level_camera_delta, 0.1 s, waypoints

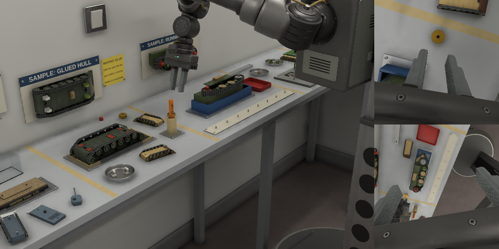R 294 187 1810, 0 100 0, 98 0 -20, 110. L -45 592 1584, -18 96 -23, -78 0 62, 28. Base. Camera 694, -1 42 91, 100 2 0

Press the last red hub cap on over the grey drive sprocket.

R499500500500499500500 L418518484486557520500 B500500501
